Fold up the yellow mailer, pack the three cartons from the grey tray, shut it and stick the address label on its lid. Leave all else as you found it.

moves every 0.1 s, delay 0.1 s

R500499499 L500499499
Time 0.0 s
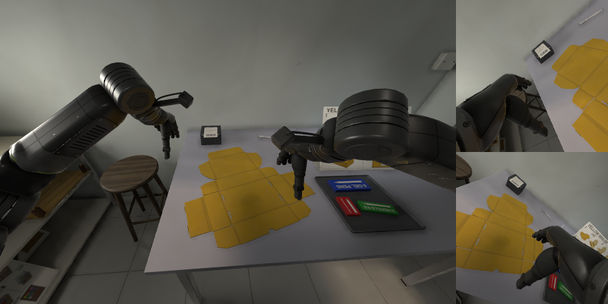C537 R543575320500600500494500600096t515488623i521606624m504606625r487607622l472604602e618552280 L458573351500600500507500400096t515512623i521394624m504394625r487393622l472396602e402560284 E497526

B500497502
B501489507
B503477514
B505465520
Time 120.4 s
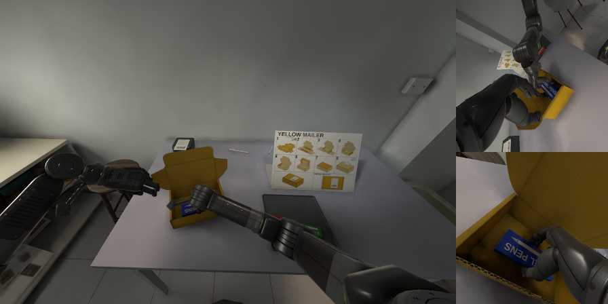C538 R471659349500600500468500595058t515511624i524584626m506584626r490543556l478542551e553622298 L432616333515593534401516500039t514480624i524426625m506426625r490460566l478461559e385597249 E485536

Rt500495500r500498506l500499504
Rt500498500r500499504l501497504
Rr500500503l501498505
Rr500501504
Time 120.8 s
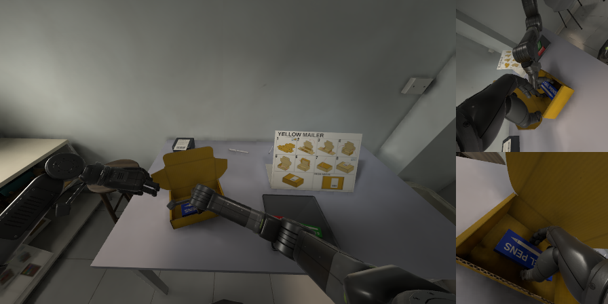C538 R471659349500600500468500595067t515505624i524588626m506588626r490540561l478539556e553621298 L432616333515593534401516500039t514480624i524426625m506426625r490460566l478461559e385597249 E485536

hold
Rr500501503l501500502
Rr500500502
hold
Rr500499501
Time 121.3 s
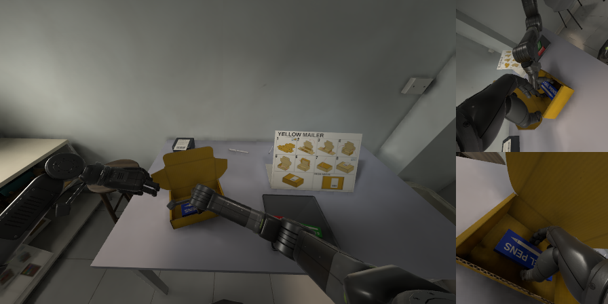C538 R471659349500600500468500595068t515505624i524588626m506588626r490541566l479539560e553621298 L432616333515593534401516500039t514480624i524426625m506426625r490460566l478461559e385597249 E485536

hold
R501487499e500495505
R501466498e499490511
R503448498e499485515
R507443498e500484516
R518453501500500499500
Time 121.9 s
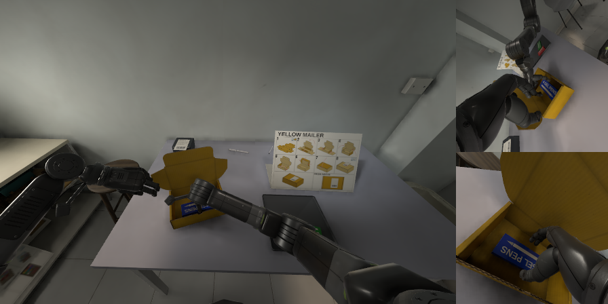C538 R471650349500600501468499595068t515505624i524588626m506588626r490540566l479539560e553619301 L432616333515593534401516500039t514480624i524426625m506426625r490460566l478461559e385597249 E485536

R532467505500501498500
R546482508501501497500
R554489510501500496500
R558493509501500496500
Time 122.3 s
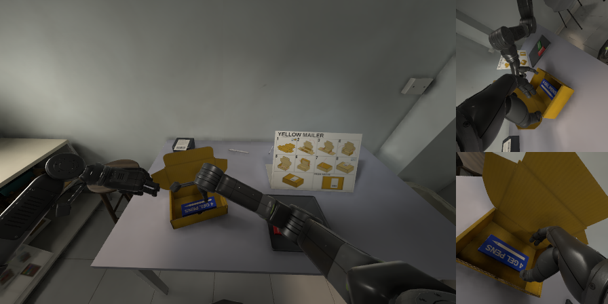C538 R481636350502600501469499595068t515505624i524588626m506588626r490540566l479539560e560615305 L432616333515593534401516500039t514480624i524426625m506426625r490460566l478461559e385597249 E485536

R559494508501500496500
R558496503501502496500t500505500i500497500m500495500e548493492
R557498497500505497500
R557500490500508498500i500497500m500495500
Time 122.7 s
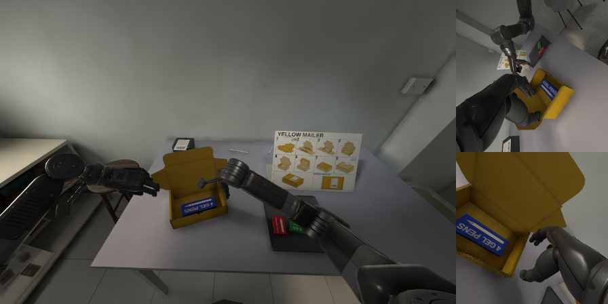C538 R502634354507600503469499595066t515506624i524587626m506587626r490540566l479539560e577613303 L432616333515593534401516500039t514480624i524426625m506426625r490460566l478461559e385597249 E485536

R557502483500511499500t500504500i500496500m500495500
R556503478500513500500t500504500
R555503475500514500500t500504500i500496500
R554504475500514500500t500502500i500499500m500498500
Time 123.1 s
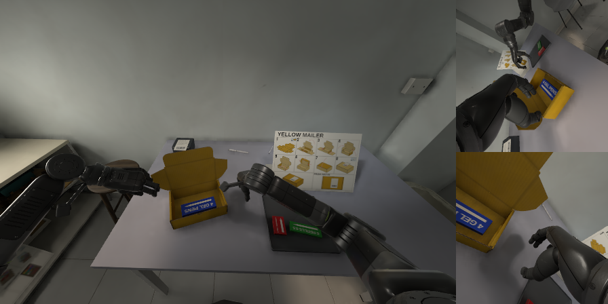C538 R524635349508600502482499598055t515512624i524583626m506580626r490540566l479539560e594612295 L432617333515593534401516500039t514480624i524426625m506426625r490460566l478461559e385598249 E485536

R555504475500514500500t501506500i500497500m500496499r500500498l500500498
R555504475499514500500t500501500i500499500m500499500r500501500l500500499e545480468
R555504474499514499500m500501500r500500501l500500501e545473468
R555505474499515499500t500498500r500500501l500500501
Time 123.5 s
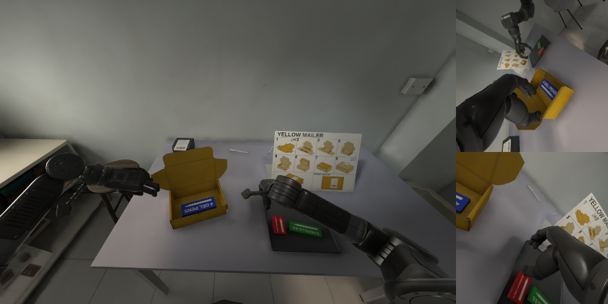C538 R544637340508600501500499600047t515516624i523580626m506577625r490540565l479539559e610608283 L432616333515593534401516500039t514480624i524426625m506426625r490460566l478461559e385598249 E485536

R554505474500514500500
R553508476500513500500t500499500
R552514478500510499500
R550522483500507499500
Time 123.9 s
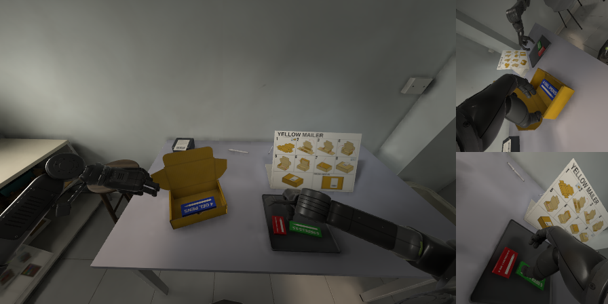C538 R565639330508600499518499598050t515514624i523580626m506579626r490540566l479539560e627593270 L432616333515593534401516500039t514480624i524426625m506426625r490460566l478461559e384597250 E485536

R547528486
R537525490499500500500
R520515494
hold
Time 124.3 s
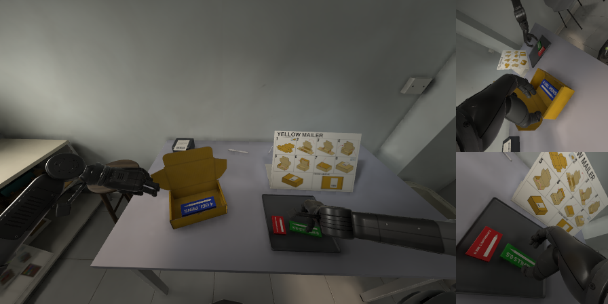C538 R582648325509600499523499597050t515514624i523580626m506579626r490540566l479539560e634563269 L432616333515593534401516500039t514480624i524426625m506426625r490460566l478461559e384597250 E485536

R500500499
hold
R500501499
R498510499
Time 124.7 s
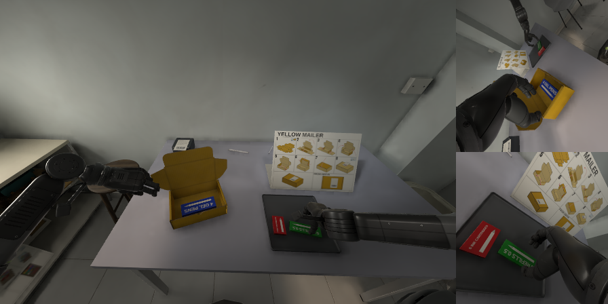C538 R584650325508600498523500597050t515514624i523580626m506579626r490540566l479539560e634560271 L432616333515593534401516500039t514480624i524426625m506426625r490460566l478461559e384597250 E485536

R497521499e502543483
R497528499
R499526500
R499516500
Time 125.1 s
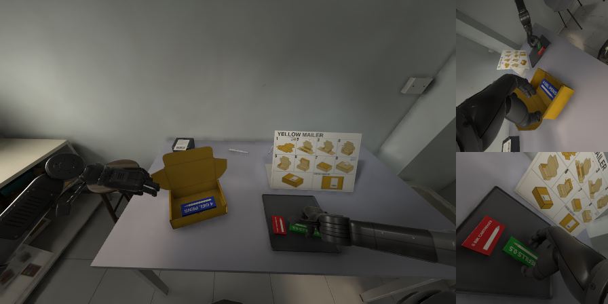C538 R583657324508600498523500597050t515514624i523580626m506579626r490540566l479539560e635572266 L432616333515593534401516500039t514480624i524426625m506426625r490460566l478461559e384597250 E485536

hold
R499502499t500503500i501498500m500497500
Rt500509500i501492500m500491500
Rt500512500i501488500m500488500
